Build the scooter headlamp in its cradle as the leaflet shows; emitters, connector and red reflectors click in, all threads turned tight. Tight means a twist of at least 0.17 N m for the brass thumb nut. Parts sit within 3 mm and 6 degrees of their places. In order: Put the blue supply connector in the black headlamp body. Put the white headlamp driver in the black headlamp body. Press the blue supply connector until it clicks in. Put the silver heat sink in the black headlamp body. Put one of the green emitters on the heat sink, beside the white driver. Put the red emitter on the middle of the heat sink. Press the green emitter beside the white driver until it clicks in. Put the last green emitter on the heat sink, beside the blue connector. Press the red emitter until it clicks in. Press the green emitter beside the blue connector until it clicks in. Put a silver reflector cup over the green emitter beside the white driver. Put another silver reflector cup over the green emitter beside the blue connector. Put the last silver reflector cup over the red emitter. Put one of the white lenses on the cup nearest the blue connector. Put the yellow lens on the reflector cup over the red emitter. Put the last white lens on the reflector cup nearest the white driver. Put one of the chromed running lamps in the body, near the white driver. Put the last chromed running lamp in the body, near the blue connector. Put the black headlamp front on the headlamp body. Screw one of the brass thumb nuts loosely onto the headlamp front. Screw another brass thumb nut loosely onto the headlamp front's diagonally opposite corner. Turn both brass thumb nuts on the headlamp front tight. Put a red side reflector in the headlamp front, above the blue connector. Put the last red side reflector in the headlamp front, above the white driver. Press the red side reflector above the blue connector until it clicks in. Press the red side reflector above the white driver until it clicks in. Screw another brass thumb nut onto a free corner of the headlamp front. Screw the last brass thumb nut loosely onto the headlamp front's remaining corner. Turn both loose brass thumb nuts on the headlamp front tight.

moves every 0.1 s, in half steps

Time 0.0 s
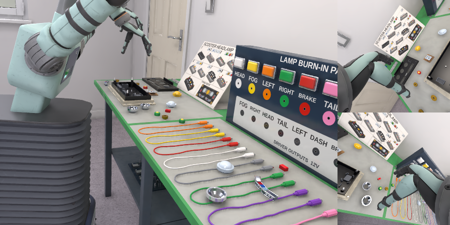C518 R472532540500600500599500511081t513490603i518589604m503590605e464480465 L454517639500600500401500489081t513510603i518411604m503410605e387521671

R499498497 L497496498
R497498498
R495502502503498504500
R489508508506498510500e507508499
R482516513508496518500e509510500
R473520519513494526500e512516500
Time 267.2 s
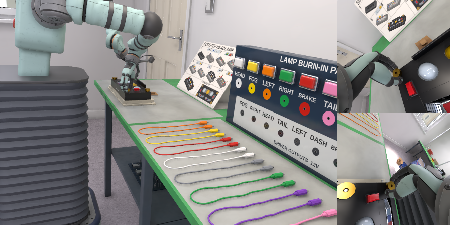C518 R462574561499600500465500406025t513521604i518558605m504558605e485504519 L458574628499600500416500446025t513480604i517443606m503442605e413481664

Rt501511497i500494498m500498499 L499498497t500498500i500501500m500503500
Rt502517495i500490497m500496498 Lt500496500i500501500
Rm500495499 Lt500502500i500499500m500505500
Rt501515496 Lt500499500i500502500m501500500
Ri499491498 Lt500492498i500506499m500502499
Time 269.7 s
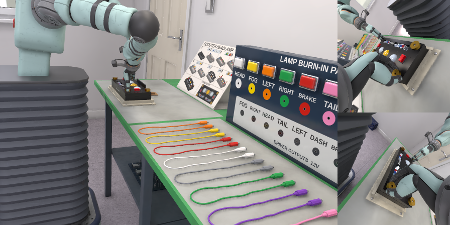C518 R462574561500600499480501598017t512525604i518553605m503555605e484505472 L458574628500600500497500600016t514475604i518448604m503446605e413476663

R500498500501552498500 L499496497500584500500e540530474
R500498500500554500500 L500496496500584500500
R500498500500558500500 L498498495502584501500
R500498500501560498500 L498496495502584501500
R498498499501564498500 L498496495500584500500e541512456
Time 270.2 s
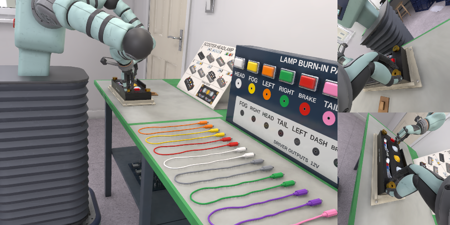C518 R462574561500600499532501595017t512525604i518553605m503555605e480518470 L458574629500600500569500572016t514475604i518448604m503446605e424481654

R498498499500568500500 L498498495500584500500
R500498500500572500500 L500496496500584500500
R501498498500576500500 L499496493500586500500
R501498498501574498500 L499498493501586498500e522498464
R499498497499568497500t503515495m500496498 L498496495501582498500t498484495
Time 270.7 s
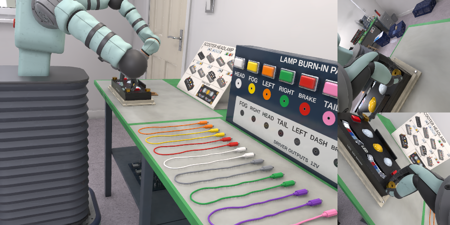C518 R462574562499600500584501554017t513525604i518553605m503555605e475535481 L458574629500600499600500500016t514475604i518447604m503446605e432481643

R499498497498554499500 L498496495500568500500
R499498497498536499500 L497498494500548500500
R499496497499518497500 L497496494500526500500
hold
hold
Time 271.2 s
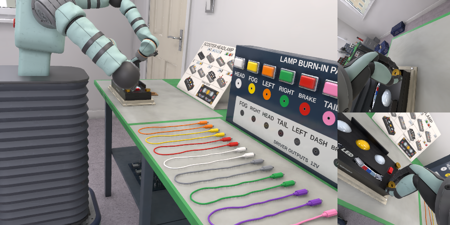C518 R462574562500600500596500527016t514525604i518554605m503555604e470544488 L459574629500600499593500463016t514475604i518447604m503446605e434478638

R501498498t501511497i499493498m500497499 Lt498488497i499506499m501504499
R501498498500498500500t500504499i500498499m500499499 L496498495500498500500t499496499i500502500m500501500
R502496497500492500500t500499500i500501500m500501500 L496498495500490500500t500501500i500499500m500499500
R501498498500484500500t500499500i500502500m500502500 L496498495500480500500t500501500m500499500
R501498498500470500500t500499499i500502500m500503500 L496498495500462500500t500501500i500498500m500498500
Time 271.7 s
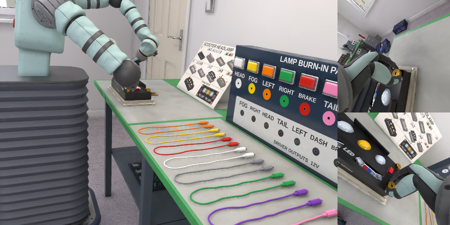C518 R462574562500600500595501532020t514523604i518555605m503556604e471542487 L458574629500600500595500470019t514477604i518446605m503445605e434479639

R499496497500454500500t500499499i500503500m500503500 L497498496501446498500t500501500i500497500m500497500
R498496499500432500500t499495500i500505500m500505500e535430449 L497498498499426497500t500505500i500494500m500494500
R498496499500414500500t498494501m500504501 L497498498498410499500t499506500i499493500
R498496499500408500500t499495501i500504500 L497498501500402500500i499495500m500496500
R498496499502408501500 L497498501500400500500
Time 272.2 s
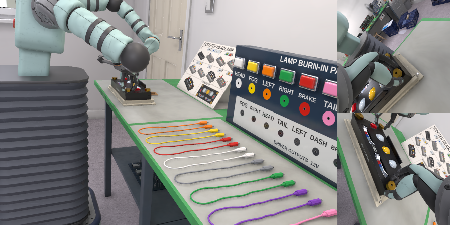C518 R462575561500600498556502583031t513517604i518561605m503561605e478525474 L458574628500600500591500541032t514483604i518438605m503439605e427484650

R498494499503414499500e519424470 L497498498498402499500t499501500
R498494499503422499500 L497496498498402499500
R498494499502428501500 L497496498498400499500e441496552
R498494499502432501500 L497498498498400499500
R500494500502436501500 L498498499499402497500
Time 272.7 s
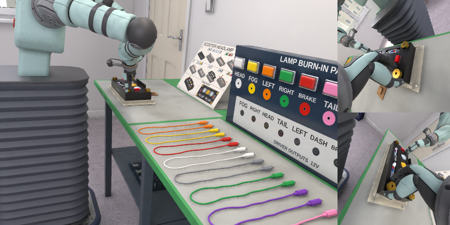C518 R462575561500600499494501600032t513517605i518562605m503562605e483507471 L458574628500600501530500595033t513484604i517438605m503438605e412484665

R501496498500438500500t499500500 L498496499501402498500
R503496499500438500500e514468533 L499496497500400500500
R501496498500436500500 L499496497498402499500
R498496499502428501500 L497496496499412497500
R498496499502420501500 L498496495498422499500
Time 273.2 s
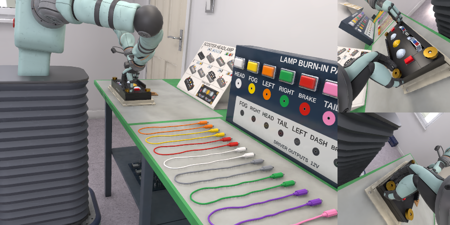C518 R462575561501600499433501574033t512516605i518562605m503562605e486501480 L458574628500600501436499577033t513484604i517438605m503438605e403475670

R497496498500408500500 L500496496498430499500
R498496499500398500500 L500498500501436498500
R498496499499394502500 L502498501503440499500e526480478
R498496499500394500500 L500496500501438498500e518500487
R498498499499392497500 L498496499500434500500e508518502
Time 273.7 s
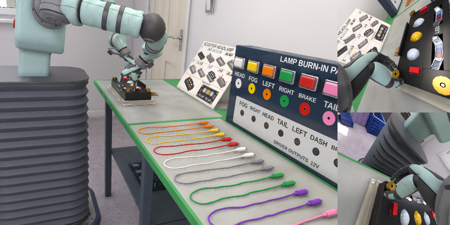C518 R462575561499600501401500489033t512516605i518562605m503562605e488505498 L459574628500600500403500524033t513484604i517438605m503438605e409469664

R498496499499392497500 L498496499500430500500e501532510
R498498499498392499500 L497500501502424501500e505548512
R501498498499396497500 L499498502502422501500e515548502
R501498498499414497500 L500496500502432501500e517542498
R499498497499438497500 L499496497503448499500
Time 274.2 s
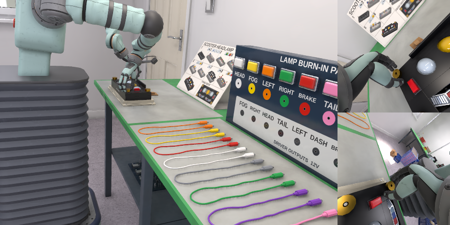C518 R462574561499600501452500412033t512516605i518562605m503562605e485503518 L459574628499600500409499458033t513484604i517438605m503438605e411479666

R499498497499468497500 L497498498501472498500
R499496497501490498500
hold
L499496497502500501500
hold
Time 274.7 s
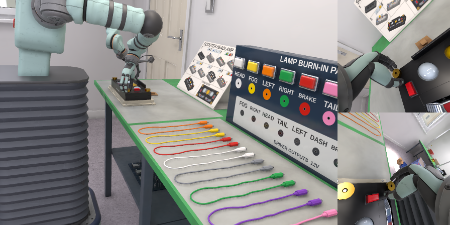C518 R462574561500600501465500406033t512516605i518562605m503562605e485503520 L459574628500600500416500447033t513484604i517438605m503438605e413481665

hold
Rt500503500i500499500m500498500 L498498499t500497500i500502500m500502500
Rt500509500i500493500m500492500 Lt500491500i500507500m500508500
Rt500505500i500490500m500490500 Lt500496500i500504500m500503500
Rt500505500m500495500 Lt500494499i500503500
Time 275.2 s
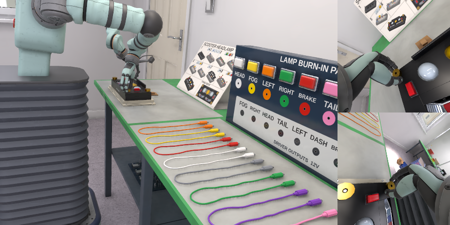C518 R462574561500600501465501406022t512521605i518557605m503556605e485503520 L459574628499600500415500447023t513478605i517442605m503443605e413481664

Rt500499500i500496500m500496500 Lt500499500i500501500m500502500
Rt501504499i500499500m501500500 Lt500496500i500504500m500505500
Rt501511497i500496498m501497499 Lt500501500
Rt502518495i499492497m500496498 Li500504500m500504500
Rt502518495i499491497m500495498 Lt500494498m500501499
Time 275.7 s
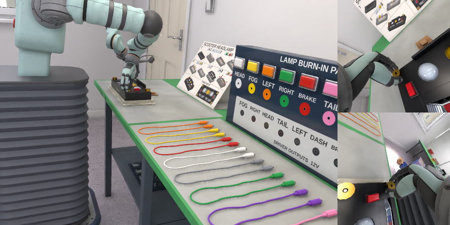C518 R462574561500600501465501406018t512523604i518554605m504553605e485503520 L459574628499600500415500447021t513478605i518445605m503446606e413481664

Rt502518495i499490497m500494498 Lt501486496i500506498m500502498
R499496497500504500500 L497496496500504500500t502480494i500509497m500504498
R499496497500528500500 L499496497500520500500t501482495
R499498497500556500500t502512497i500493498m500496499 L500498500500540500500i499510497m501506498
R499498497500582500500 L500498500500560500500
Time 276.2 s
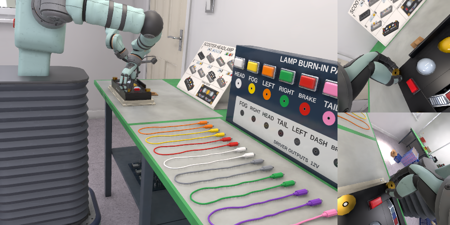C518 R462574561500600500440500420017t512523604i518554605m503553605e486503517 L459574628499600500406499466017t514475604i518446605m503446605e410481667

R497498496500602500500t502514496i500491498m500495498 L498496499500572500500e461482521
R497498496500610500500t503516495i499490497 L498496499501574498500
R497498496502610501500t503517495e510504416 L498498499500572500500
R499498497502610501500 L498496499500568500500
R499498497500610500500 L498496499500566500500
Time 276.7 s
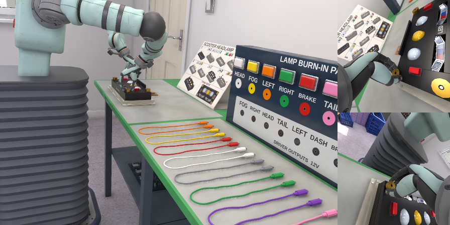C518 R462574561501600500401501510017t512524604i517554605m503553605e488504497 L458574628500600501405500531017t514475604i517446605m504446605e402476670

R499498497500606500500 L498498499500564500500t499487496i500508497m500505498
R498498499502598501500 L498498499500560500500t499485495i500509497
R498498499502584501500e494482446 L499496497500558500500t499487496i500508497
R499498497502572501500 L499496497500560500500t499489497i500507498m500504499
R498498499503564499500 L498498499500562500500
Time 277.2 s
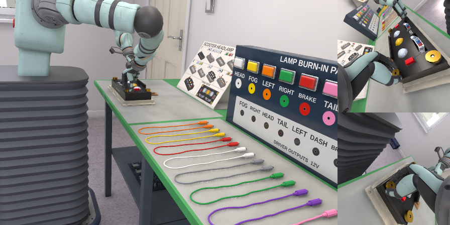C518 R462575561500600499434501575017t512524604i517554605m503553605e486501479 L458574628501600501433500574017t513475604i518446605m503446605e405472667

R498498499501556498500 L498498499499564502500t500487496i499507498m501505498e526510487
R497498498500552500500 L499496497499570502500t500485495i499509497m501506498
R497498498500552500500 L499496497500578500500t500486496i499507498m501505498
R497498498502550501500t501511497i500492498m501496499 L499498497500582500500t500485495i500508497e535530483
R497498498502550501500t501512496i500491497m501496498 L499498497500582500500t500484495m500506498
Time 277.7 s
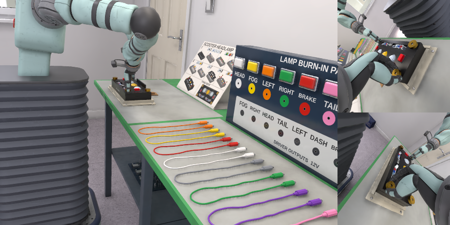C518 R462575561500600500484500599017t512524604i518554605m503553605e485502474 L458575628501600500505500600016t513475604i518447604m504446605e413476663

R498498499500550500500t502514496i500490497m501495498 L497496496500584500500e540530474
R498498499500552500500t503516495i499489496 L497496496502584501500
R497496501501556498500m500494498 L497498496502584501500i499508498
R498498499501562498500t502515496i499490497m500495498 L497498496500584500500
R498498499500566500500t502517495m500495498 L499498497500584500500e539518460
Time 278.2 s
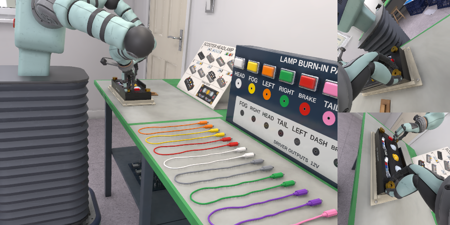C518 R462575561500600500530500595017t513524604i517554605m503552605e481515471 L458574629501600500569500572016t513475604i518447605m503446605e424481654

R497496501500570500500i500489497 L499498497500584500500
R497498501500572500500t501511497i500492498m500497499 L497498496500584500500
R500498500500574500500t502513496i500491497m500496498 L497498496502584501500
R498498499500576500500t502515495 L497498496502584501500e524496461
R497498501499572497500t503517494i499490496m500495498e478558559 L497498496500582500500
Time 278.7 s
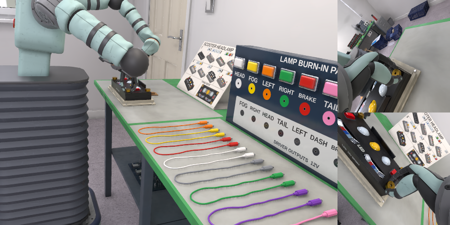C518 R462575561499600500588501548017t512523604i519553605m503552605e477532481 L459575629500600499600500493016t514475604i518447605m503446605e432481643

R499496502499554497500t502517495 L497498496500568500500
R499496502498536499500 L497498496500550500500
R497496501498518499500 L497498496500526500500
R497496501500506500500
hold
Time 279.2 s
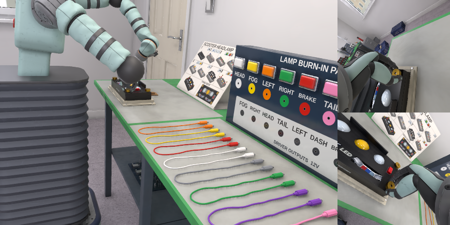C518 R463575561500600500596500527017t511523604i518553605m503552605e473539489 L459575629500600500593500463016t514475604i518446605m503446605e434478638

Rt504516496i499492498m501497499
Rt503513497i499493498 Lt499488496i500507498m501504498
Rt501504499i500498499m500499499 Lt499496499i500502499m500502499
R498498499498498499500t500499500i501500500m499500500 L497498498500498500500t500501500i500499500m500499500
R498498499498492499500t500499500i500501500m499501500 L497498498500490500500t500501500i500499500m500499500
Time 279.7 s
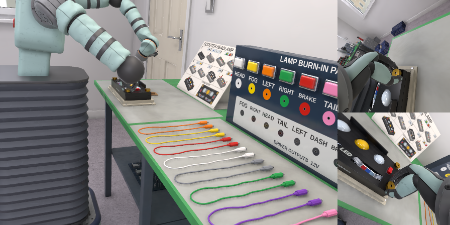C518 R463575561500600500596500528019t512521605i518554605m503552605e473539489 L459575628500600500594500465019t514477604i518445605m503445605e434478638

R498498499500484500500t500498500i500502500m500502500 L497498498500480500500t500502500i500498500m500498500
R498498499500470500500t500498500i500503500m500503500 L497498498500464500500t500502500i500498500m500497500
R497496501500454500500t500495500i500506500m500508500 L497496498499448497500t500505500i500494500m500494500
R496496500499432502500i500506500m500508500 L498496499499426497500t499506500i499493500m500494500
R497498498499412502500t501497500 L497498501500410500500i500495500
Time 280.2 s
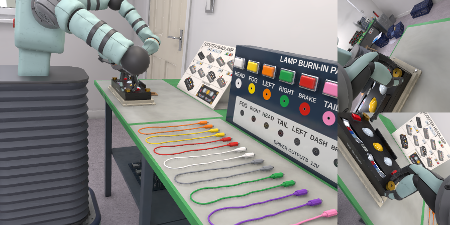C518 R462575561500600499580500560029t512517605i518559605m503559605e478530481 L459574628501600500600499505029t514481604i518440605m503440605e431482644

R498496499502406501500m501503500e522416439 L496498500499404502500i500498500
R498494499502410501500 L496498500500402500500t499501500
R497496498502416501500 L498498499498402499500
R497496498501422503500 L498498499498402499500
R498496499499430502500 L497496498500402500500e441496552
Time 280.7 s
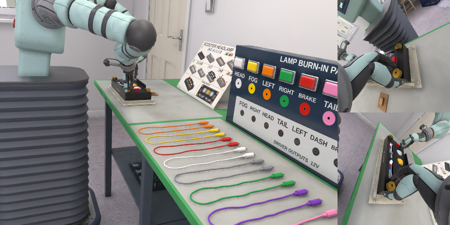C518 R462575561501600500504500600033t512516605i518561605m504562605e482510471 L458575628500600500548500588034t513484604i518438605m503438605e419485660

R498498499499436502500 L497496498500404500500
R498498499499442502500 L498498499499404497500
R500496500500444500500 L498498499499402497500
R500496500500442500500 L497496498499402497500
R501498498500440500500 L497496496501404498500
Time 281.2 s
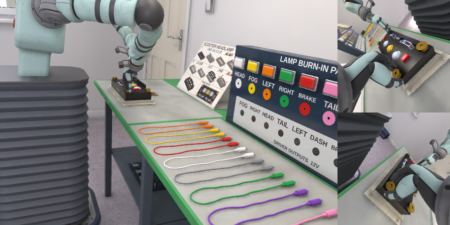C518 R463575561501600500450501587033t512516605i518561605m504562605e487495479 L458575628500600501458499591034t513484604i518438605m503438605e404481670

R499498497500434500500 L499496497500412500500
R497496496500424500500 L500496496498420499500
R497496498499410502500 L500496496498428499500
R497498498499398502500 L500496500501434498500
R498496499500392500500 L500496500503438499500e526484478
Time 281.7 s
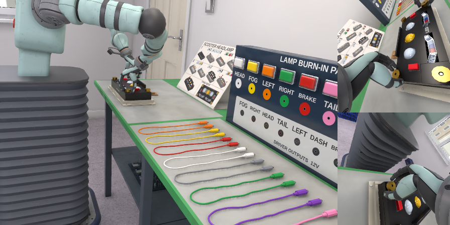C518 R462575561500600500403500522033t512516605i518561605m504562605e488502490 L459574627500600500409500541034t513484604i518438605m503438605e407470665

R498496499500390500500 L500496500501438498500e514500492
R497496501500390500500 L497498501500434500500e507518504
R498498499498388499500 L498498499500430500500e501536510
R498498499499388497500 L500498500502424501500e501550514
R498498499499394497500 L497498501502420501500
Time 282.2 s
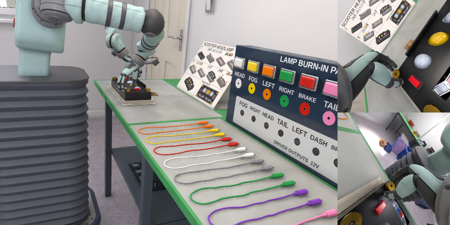C518 R462574561499600501432500427033t512516605i518561605m504562605e487502513 L459575628499600500403499476034t512484604i518438605m503438605e409476666

R501498498499412497500 L497498501503432499500e521540496
R502498497499436497500 L501496498503450499500
R499498497501468498500 L499496497500472500500e513516493
R499496497501490498500 L499496497
hold
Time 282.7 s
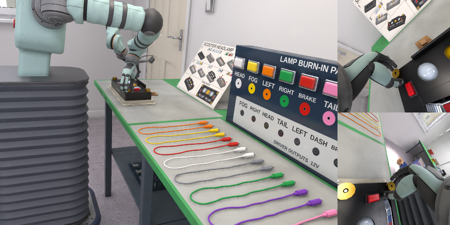C518 R463574561500600500465500406033t512516605i518561605m504562605e485501521 L459575628499600500416499446034t513484604i518438605m503438605e412482665

hold
Rt500504500i500499501m500498501 Lt500497500i500502500m500502500
Rt500506500i500493501m500492501 Lt500491500i500507500m500508500
Rt500506500i500490500m500490500 Lt500496500i500504500m500503500
Rt500506500i500493500m500494500 Lt501494499i500503500
R498498499t500505500i500495500m500496500 Lt500499500m500502500
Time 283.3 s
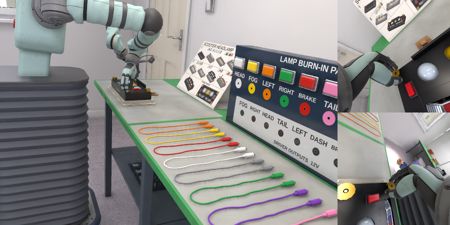C518 R463574561500600500465500406021t513521605i518555606m504555606e485501521 L459575628499600500415499447023t513479604i518442605m503443605e412482665

Rt500504499i499497499m500498499 Lt500496500i500504500m500505500
Rt501510497i499492497m500496498 Lt500502500
Rt502516495i499488496m500494497 Li500504500m500504500
Rt502517495i499488496 Lt500497500i500501500m500501500
Rt502517495i499487496m500493498 Lt501489498i500504499m500503499
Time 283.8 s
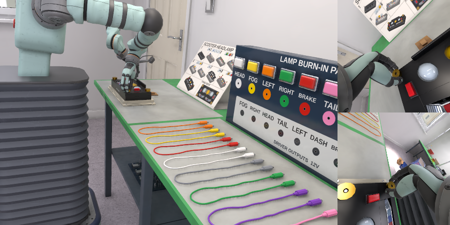C518 R463575561500600500465500406017t513524604i518554605m503553605e485501521 L459575628499600500415499447021t513479604i518446605m503446606e412482665

Lt501483496i499508498m500504498
Lt501482494i499510496m501506497
R498498499500506500500 L498498499501502498500t501482494i499511496m501507497
R498498499500528500500 L498498499501520498500
R497498498500556500500 L498496499502542501500t501488497i500507498m500506498
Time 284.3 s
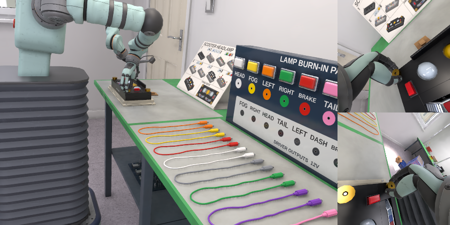C518 R463575561500600500457500410017t512523604i517553605m503552605e485501520 L459575628500600500412500452017t513476604i518447605m504446605e411482666

R497498498500584500500e511500460 L498496499502560501500t500487496i500508498
R497498496500604500500 L498496499500572500500t500485495i500509497m500506498
R499498497500610500500 L498496499500576500500t500483495i499510497m500507498e466480515
R499498497502612501500 L498496499500574500500
R499498497502612501500 L498496499500570500500
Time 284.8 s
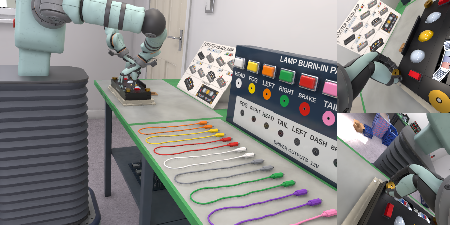C518 R462574561500600500404500471017t512523604i517553605m503552605e488502502 L459575628500600501400500507016t514475604i518447605m503446605e402477670

R499498497500610500500e501498411 L498498499498566499500m501507497
R499498497500604500500 L498498499498564499500
R499498497502596501500 L498496499500562500500
R499498497503582499500e495476451 L498496499500560500500
R499500497501570498500 L499498497500558500500
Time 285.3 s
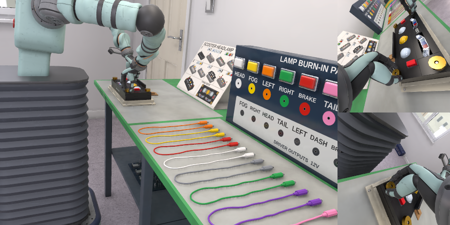C518 R462575561500600500427500568017t512524604i517553606m503553606e487499482 L458575628501600500426500568016t514475604i517447605m503447605e404473668

R501500498500560500500 L500498500500560500500t499483494
R501498498500552500500 L498496499502564501500e527504485
R499498497500548500500 L498498499502572501500
R497498498500546500500t501517494 L499498497500576500500
R497500498501546498500 L501496498500580500500e537524479
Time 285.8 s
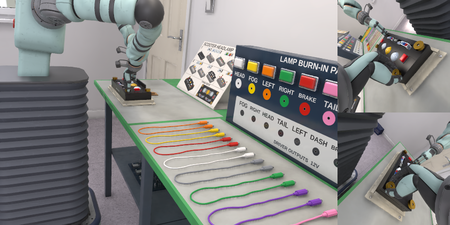C518 R462575561499600499466500594017t513524604i517553606m503552605e487495478 L458575628501600500475500597016t514475604i517447605m503446605e411475664

R498498499501546498500 L499496497500582500500e536534481
R499498497501548498500 L499498497502584501500
R498498499501552498500 L498498499502584501500t498483495
R498498499500556500500 L499496497500584500500
R499498497500560500500 L499498497499582502500t498486496i500508498m501506498
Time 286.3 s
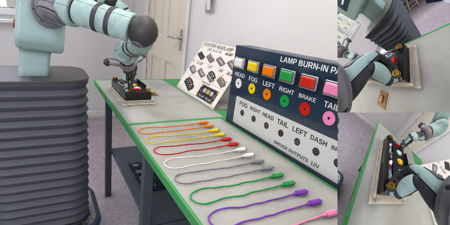C518 R462575561500600500517500599016t512524604i517553606m503552605e483509472 L458575629501600499558500582016t513476604i517447605m503446605e422481656

R498498499500566500500 L497498496502584501500t498487496i500507498e539518460
R498498499500570500500 L497498496502584501500t499486496i500508498
R498498499500574500500 L497498496500584500500t500483494i499508497m500507497
R499498497499578497500 L497498496500584500500t500482494i499509497e529498457
R499498497499578497500 L497498496500584500500
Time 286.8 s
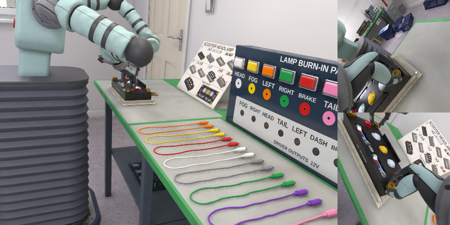C518 R462575561499600500575500566016t512524604i517553606m503552605e480525480 L459575629500600499599500516016t512476604i518448605m503446605e431482645

R500498500498572499500e479558557 L497498496500580500500
R500498500500556500500 L498498495500566500500e515488469
R498496499501538498500 L498498495500548500500
R498496499499520497500 L497498496500526500500
hold
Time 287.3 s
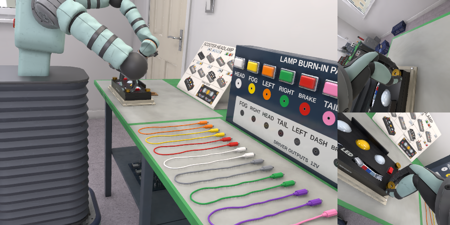C518 R462575562500600500596500527016t511523604i517553606m503552605e475536490 L459575629499600499593500464016t512476604i518447605m503446605e434479638

hold
hold
Rt501509498i500494498m500497499 Lt500491498i500505499m500503499
R499498497500498500500t500501500i500500501m500499500 L496498495500498500500t501500500i500501500m500501500
R499498497500492500500t500499500i500501500m500501500 L496498495500490500500t500501500i500499500m500499500
R498496499500484500500t500499500i500502500m500502500 L497498496500480500500t499501500i500498500m500498500
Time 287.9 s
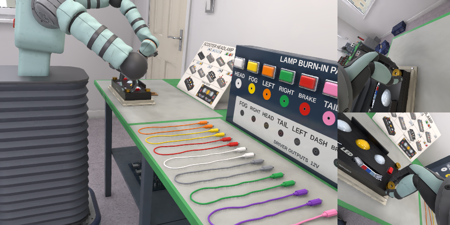C518 R462575561500600500596500528018t511522604i518554606m503552606e476536489 L459575629499600499593501464018t513477605i518447605m503446605e434479638

R498496499500470500500t500498500i500502499m500503500 L497498496500464500500t499501500i500498500m500497500
R497498498500454500500t500498500i500503500m500503500 L497498498500446500500t499502500i500498500m500497500
R497498498500432500500t500493500i500508500m500509500e525438447 L498498499499426497500t500507500i499493500m500494500
R498498499500414500500t501495500i500506500m500507500 L497498501499410497500t500506500i499493500
R496496500499406502500t501497500i500505500 L496496500500404500500t500504500i500495500
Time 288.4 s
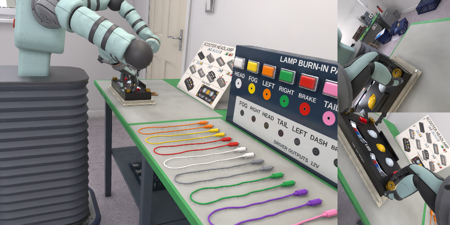C518 R462575561501600499568500573031t512516604i518561606m503560606e480523478 L459575628501600500597500523030t512482605i517439606m503440605e430483647

R496496500501408503500t501500500m501502500 L496496500500404500500
R498496499502416501500i500501500e513426473 L497498498498404499500m500499500
R498496499502424501500 L497498498498402499500
R498496499499432502500 L497498501498402499500
R498496499499438502500i500499500 L498498499498402499500
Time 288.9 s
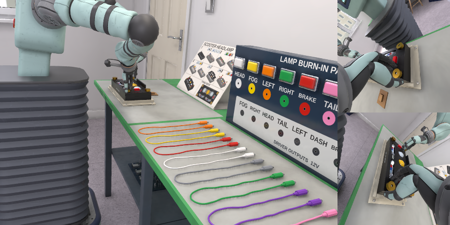C518 R462575561501600500504500600033t512516604i518563606m504562606e484505473 L458575628500600500549500587033t512484605i518438606m503438605e416485663

R498498499501444503500 L498496499498404499500
R498498499499448502500 L497496498500404500500e448480531
R499496497500450500500 L497498496501402498500
R501496498500450500500 L497496496499404497500
R500498500498444499500 L497496496498410499500
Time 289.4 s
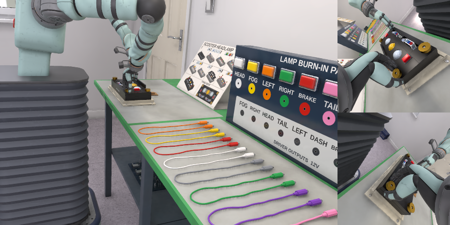C518 R462575561500600500455500589033t512516604i518562606m504562606e488490483 L459575628500600501459499591033t512484605i518438606m503438605e403479670

R497496498500434500500 L499496497500418500500
R497498496502420501500 L500496496500428500500
R497498496502406501500 L501496498501434498500
R498496499500396500500e505524574 L500498500501438498500e525486480
R497496501498392499500 L499498502501436498500e513500493
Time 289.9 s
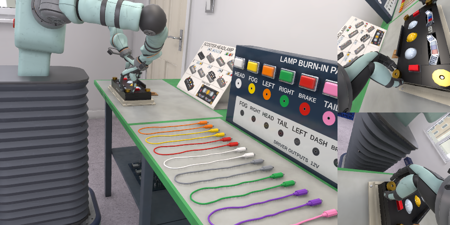C518 R462575560500600501403500525033t512516604i518562606m504562606e489499492 L459575627500600500407500536033t512484605i518438606m503438605e408469665

R497496501498390499500e499504555 L499498502501434498500e505520503
R498498499498390499500e491500594 L498496499502430501500e501534510
R498498499498390499500 L498496499502424501500e502548513
R500498500499394497500 L497498501500422500500
R500498500499412497500 L500498500500432500500e527534488
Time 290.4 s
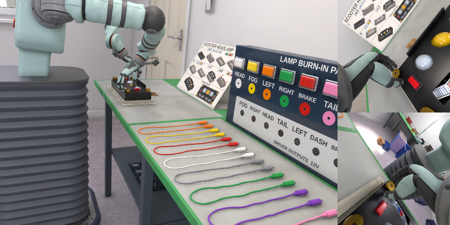C518 R462575561499600501428500430033t512516604i518562606m504562606e487499515 L459575628500600500405500469033t512484605i518438606m503438605e410478666

R499498497499438497500 L499498497503448499500e520534493
R500498496499466497500 L499496497503472499500
R499498497
hold
hold
